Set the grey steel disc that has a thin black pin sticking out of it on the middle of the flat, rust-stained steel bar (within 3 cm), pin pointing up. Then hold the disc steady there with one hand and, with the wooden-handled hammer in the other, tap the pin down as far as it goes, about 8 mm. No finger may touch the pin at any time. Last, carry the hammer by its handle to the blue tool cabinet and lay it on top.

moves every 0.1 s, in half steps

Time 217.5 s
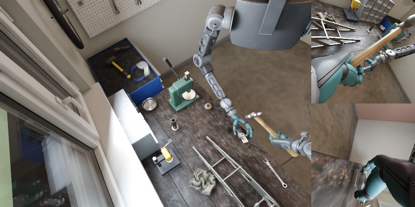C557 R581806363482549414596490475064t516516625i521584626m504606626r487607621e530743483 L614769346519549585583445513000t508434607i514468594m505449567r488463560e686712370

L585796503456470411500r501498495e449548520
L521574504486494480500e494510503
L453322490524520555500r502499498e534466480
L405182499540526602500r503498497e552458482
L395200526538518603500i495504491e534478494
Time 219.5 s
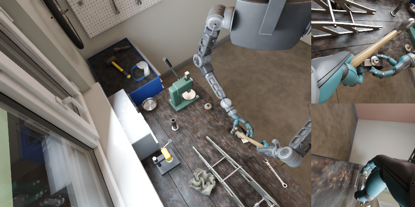C557 R581806364482549414596490475065t516515625i521584626m504606626r487607621e530743483 L599785343525552582569431523000t508434607i514468594m505449567r490463560e665714367

R497488497 L500498500
R497478494
R494472492
R496474496
R499484499
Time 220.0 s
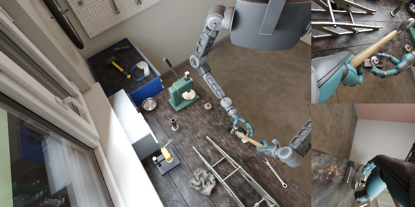C557 R580801363482549414596491475065t516515625i521584626m504606626r487607621e523742481 L599785343524552582569431523000t508434607i514468594m505449567r490463560e665714367

hold
hold
R500500500
L501498499
R499498501 L511500500500500503500e516496496
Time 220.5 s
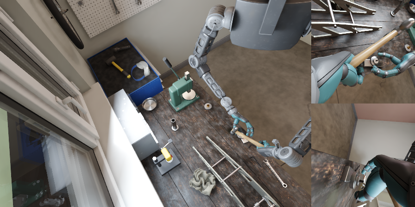C557 R580801363483549414596490475065t516515625i521584626m504606626r487607621e522741480 L599785343524552582569431523000t508434607i514468594m505449567r490463560e665714367

R501498504 L525500503499498501500
R501496507 L550502507497498497500
R504496510 L571504511496498496500
R503494514 L581508513496498496500
R506492517 L576508511496496496500
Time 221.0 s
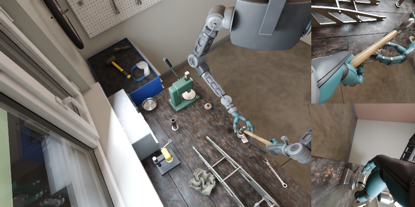C557 R580800366483549414596490475065t516515625i521584626m504606626r487607621e521741482 L615787345526554580565429527000t508434607i514468594m505449567r490463560e679714369

R504490518 L557512508497498497500
R504492518 L537516506499500499500
R501494516 L516520501
R503494511 L506522500
R501496507 L499516499
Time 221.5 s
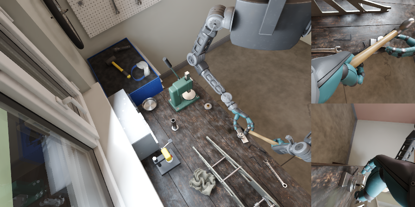C557 R581798369482549414596490475065t516515625i521584626m504606626r487607621e520740485 L622792346527554580562427528000t508434607i514468594m505449567r490463560e685714371

R501496504 L499508499
L499504499
R501500501
L499498499
R500500500
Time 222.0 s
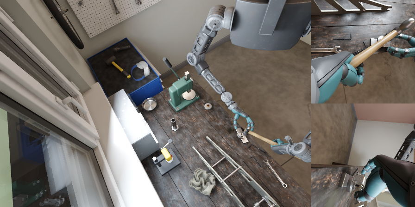C557 R581797370483549414596490475065t516515625i521584626m504606626r487607621e520740486 L622793346527554580562427528000t508434607i514468594m505449567r490463560e684715371

L499498499
L497506500
L496516501
L496520504
L494516503
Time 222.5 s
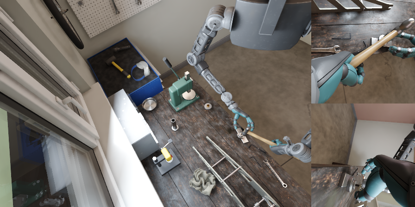C557 R581797370482549414596490475065t516515625i521584626m504606626r487607621e519740486 L621796347527554580562427528000t508434607i514468594m505449567r490463560e682716371

L496508501
hold
hold
L501498499
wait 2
L499488499
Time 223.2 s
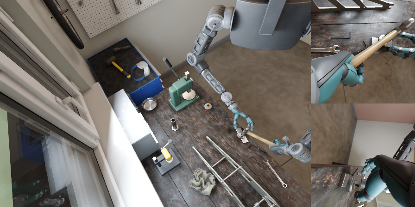C557 R581797370483549414596490475065t516515625i521584626m504606626r487607621e519740486 L621797347527554580562427528000t508434607i514468594m505449567r490463560e682716372

L499478499
R499504493 L489464497
R497510486 L476456496500500506500
R494516475 L449458492500500508500
R493522467 L429468489500502508500
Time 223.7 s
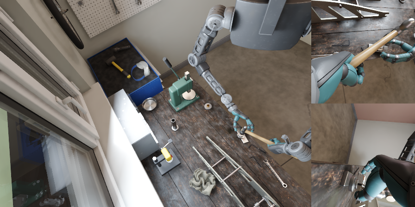C557 R581800367483549414596490475065t516515625i521584626m504606626r487607621e521741484 L614788346526555579564428529000t508434607i514468594m505449567r490463560e682715370

R491528469 L415476489501502510500e438496480
R493530479 L417480490501502510500
R499526490 L438486492500502508500
R499518496 L456490496
L480494497
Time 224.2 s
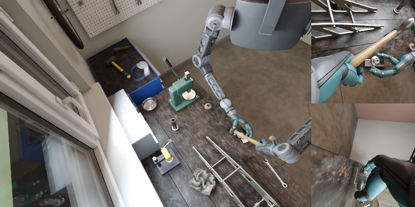C557 R580806363482549414596491475065t516515625i521584626m504606626r487607621e529743482 L598785344526556579567431527000t508434607i514468594m505449567r490463560e668714367

hold
L501500499
hold
Rt500499500i500494500 L499498499
Rt502513500i500492500
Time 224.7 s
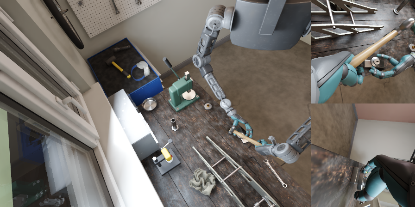C557 R580806363483549414596490475064t516515625i521582626m504606626r487607621e529743482 L597785344526556579567431527000t508434607i514468594m505449567r490463560e667714367

hold
Rt502512500i500490499
Rt502512499i501487499
Rt502514498
hold
Rt502514497
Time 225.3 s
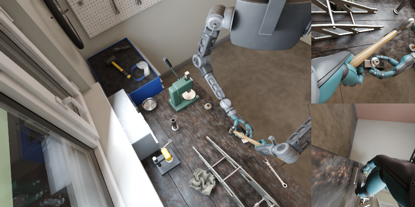C557 R580806363483549414596490475055t517523626i522581626m504606626r487607621e529743482 L597785344526556579567431527000t508434607i514468594m505449567r490463560e667714367

Ri499487498
Ri498487498
hold
hold
hold
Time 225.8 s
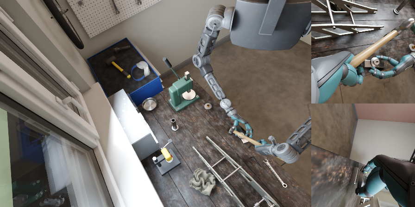C557 R580806363483549414596490475055t517524626i521581626m504606626r487607621e529743482 L597785344526556579567431527000t508434607i514468594m505449567r490463560e667714367

R504500501
R507500504
R508502506
R507502504
hold
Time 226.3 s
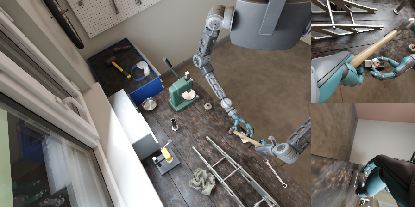C557 R581806363482549414596490475055t516524626i520581626m504606626r487607621e530744483 L597785344526556579567431527000t508434607i514468594m505449567r490463560e667714367

R501502501
hold
hold
L582480508504506510500
L651448518507512518500
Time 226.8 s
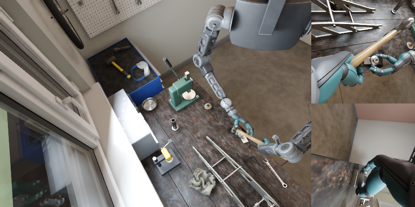C557 R580806364482549414596491475055t516524625i520581626m504606626r487607621e530744483 L607782345527555579569432525000t508434607i514468595m505449567r490464560e672714367

L612344515514520554500r500498498e653462517
L494256506520524585500r500497498e579458500
L476400496509508537500
L541656501491484452500r500498497
L574824528476464408500r501499495
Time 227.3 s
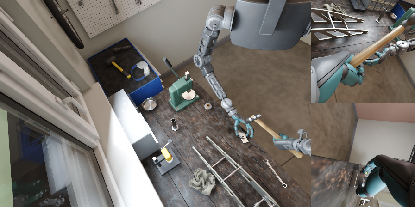C557 R581806364482549414596490475054t516524625i520580626m504606626r487607621e530744483 L619777347524556580574436522000t508434607i514468594m505449567r490463561e691710370

L555818541464460414500r501499493e438568531
L516598516486488475500e484518507
L477344475517522542500r499499497e535460479
L442184459528538590500r498498497e558434470
L425172479527534603500e540448477
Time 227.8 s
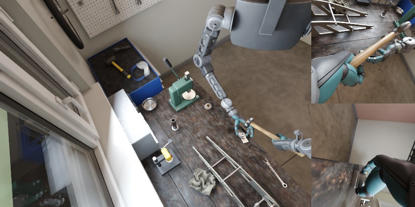C557 R581806363482549414596490475053t518525625i520580626m504606626r487607621e530744483 L615765347520556580582446517000t508434607i514467595m505449567r490463560e690710370

L475390497510512538500r498498497
L542656506490486453500r499498496
L572822527476464408500r500499495
L555818541464460414500e438568531
L514598514486488475500r502498497e482518507
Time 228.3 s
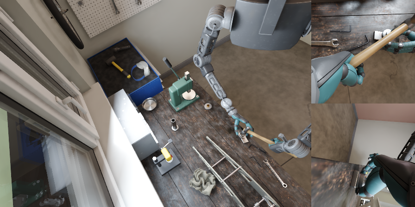C557 R581806364482549414596491475053t517525625i520580626m504606626r487607621e530744483 L623807351530557577551423538000t508434607i514468594m505448567r489463561e684717373

L477344475517522542500r503498496e535458479
L445184459528538590500
L425172479527534603500r502498496
L473392499510512538500i495504490r500498496
L541656504490486453500r499498495e480520506
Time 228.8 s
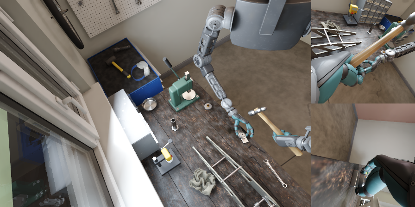C557 R581806363482548414596491475053t518525625i520580626m504606626r487607621e530744483 L614760346519557580586451515000t508434607i514468594m505449567r492463561e692708369

L572820527476464408500r497499497e458554523
L557816539464458414500r497498496e441568531
L516598516486488475500r497498497e483524511
L480360477516520538500r498498496e530466482
L455314458518526547500r499499495
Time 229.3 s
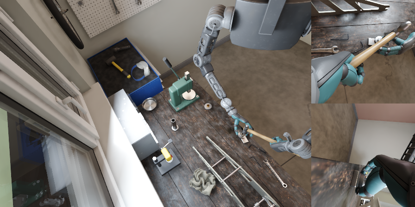C557 R581806364482549414596491475052t518525625i520579626m504606626r487607621e530744483 L621786348527556578567430526000t508434607i514468594m505449567r488463560e687714372

L436414476509510523500r502498495
L408506499503498503500
L391524499497492497500r502499498
L418514495r502498497
L465504496r503497497
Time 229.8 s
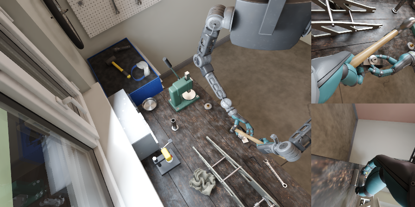C557 R581806364482549414596491475052t518526625i520579625m504606626r487607621e531744483 L600785346526556579567431527000t508434607i514468594m505449567r491463561e671714368

hold
L501498499500500503500r501498495
Lr499499494
hold
Rt499496499i500505500
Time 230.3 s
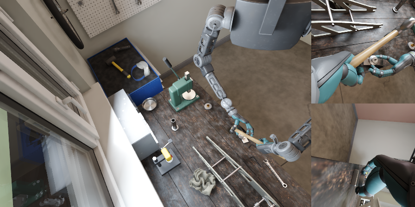C557 R581806364482549414596491475052t518526625i520579626m504606626r487607621e530744483 L600785346526556579567431527000t508434607i514468594m505449567r491463560e671714368

Rt498487499i500512500
Ri500514500
Rt499490499i500509499
Ri500499500
Ri500495500
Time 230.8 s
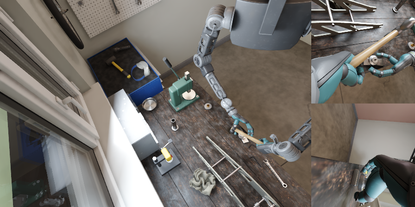C557 R581806364482549414596491475071t516512624i520590625m504606626r487607621e530744483 L600785346526556579567431527000t508434607i514468594m505449567r491463560e671714368

hold
hold
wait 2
R500488494
R500476492
R499470487
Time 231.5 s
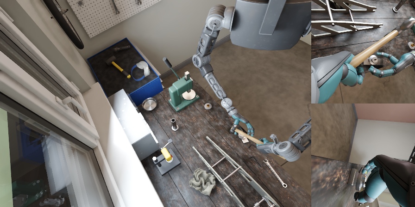C557 R581804363482548414596490475069t516512624i520587625m504606626r487607621e528743481 L600785346526556579567431527000t508434607i514468594m505449567r491463560e671714368

R501474490
hold
hold
R500500500
hold
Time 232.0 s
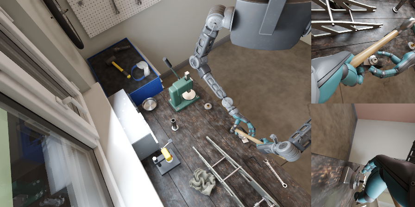C557 R582801362483549414596490475069t516512624i520587625m504606626r487607621e523742479 L600785346526556579567431527000t508434607i514468594m505449567r491463560e671714368

R499500499
R500512500
R501524501
R503526503
R500522503
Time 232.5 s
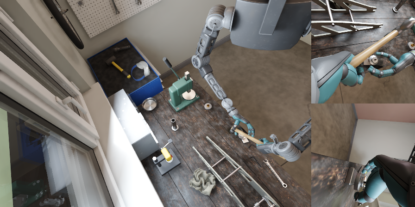C557 R582804362483549414596490475069t516512624i520587625m504606626r487607621e528743480 L600785346526556579567431527000t508434607i514468594m505449567r491463560e671714368

R499514501
hold
hold
hold
Rt501508501i501496500
Rt501509501
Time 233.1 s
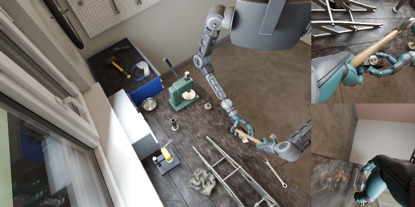C557 R582806362483549414596490475068t516513624i521586625m504606626r487607621e530744481 L600785346526556579567431527000t508434607i514468594m505449567r491463560e671714368

Rt501508501
hold
Rt500503500
Rt500504500
hold
hold
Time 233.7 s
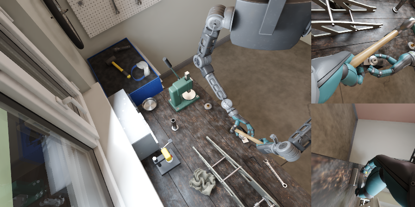C557 R581806362482549414596491475057t517523625i521583625m504606626r487607621e530744481 L600785346526556579567431527000t508434607i514468594m505449567r491463560e671714368

hold
Rt501502500
Rt501503500 L540486497503504508500
L607466494506510514500
Ri499498500 L603390498513514541500e624470511
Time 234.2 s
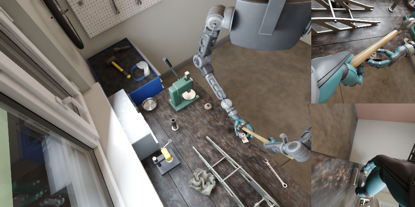C557 R581806362483549414596491475055t518525625i521584625m504606626r487607621e530744481 L613780346527556579571434523000t508434607i514468594m505449567r491463560e679713369

Ri499497500 L507274510521518583500e596462505
Ri499498500 L462326507516512564500r498498498e541476498
L517556491497498483500r497497498
L576770500481476417500
Ri501499500 L581840527467458400500r498498496
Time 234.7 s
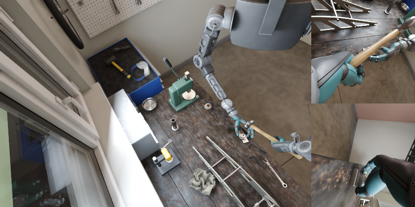C557 R582806362483549414596490475054t518525625i520583625m504606626r487607621e530744481 L620788346527556579567431527000t508434607i514468594m505449567r489463561e687712370

L541694524474474443500r500498495
Rt500502500i502499500 L489438492504510518500r501499494e517480489
Ri501500500 L443238469524534578500e552440470
Ri499500500 L411158485529534610500e552446479
L439294507519518572500r501497498
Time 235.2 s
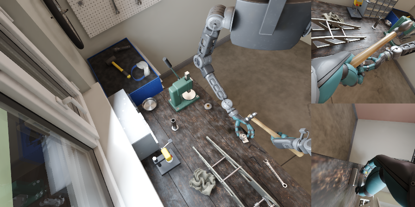C557 R582806362483549414596490475053t518526625i522583625m504606626r487607621e530744481 L610755347515557581589457514000t508434607i514468594m505449567r490464560e690709369

Ri498500500 L518556499499498484500r502496499
Ri498500500 L575768501481474417500
Rt500502500i499500500 L578838524467458400500r502497497e438564526
Ri500499500 L541696521476474445500r500498495
Ri501499500 L489440492504510518500r499499493
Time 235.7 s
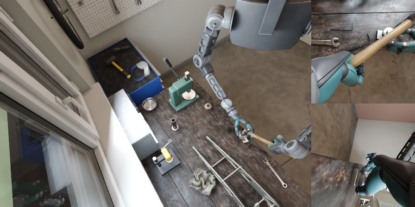C557 R581806363482549414596491475052t518528625i520584625m504606626r487607621e530744481 L622803349529557577554424535000t508434607i513468594m505448567r492462561e682717373

Ri502499500 L443238472524534578500r497501496
Ri502498500 L411158487530534609500r497500495e554446477
Ri501499500 L439292504519518572500r497499495
L520556497499498484500i495504490
Rt500502500i499499500 L575768501481476417500r500499494
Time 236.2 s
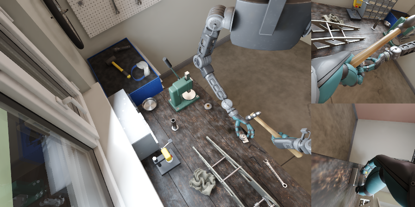C557 R582806362483549414596490475052t518528625i522583626m504606626r487607621e530744481 L615770346521557580580444519000t508434607i514468594m505449567r488464560e691709369

L578840527469458398500r502498495
Ri498500500 L540696523476474445500e462538518
L489440492504510518500e514480489
L455312463517528551500r501497498e525454469
Ri501500500 L438370469513518535500
